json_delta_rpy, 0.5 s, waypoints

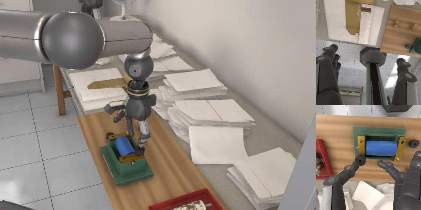R 511 -327 139, -1 -1 -100, -4 100 -1, 40, tips 0 -30 145, 23 98 133, 0 28 147, -23 100 132. L 543 133 320, 0 0 -100, 0 -100 0, 126, tips 0 76 145, 23 -74 147, 0 -74 147, -23 -74 147. Base. Camera 174 -1005 726, 43 73 -53, 88 -48 6

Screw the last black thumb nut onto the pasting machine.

{"right": {"position": {"x": -9.8, "y": 97.2, "z": 0.1}, "rotation": {"roll": 0.4, "pitch": 0.4, "yaw": 49.1}, "thumb": {"thumb_x": 0.0, "thumb_y": 0.8, "thumb_z": 0.0}, "index": {"index_x": 0.0, "index_y": 4.6, "index_z": -4.5}, "middle": {"middle_x": 0.0, "middle_y": -0.6, "middle_z": 0.3}, "ring": {"ring_x": 0.0, "ring_y": 3.1, "ring_z": -3.1}}, "left": {"position": {"x": 0.3, "y": 0.5, "z": 0.0}}, "base": {"forward": -0.1, "left": 0.1, "turn_left": 0.0}}
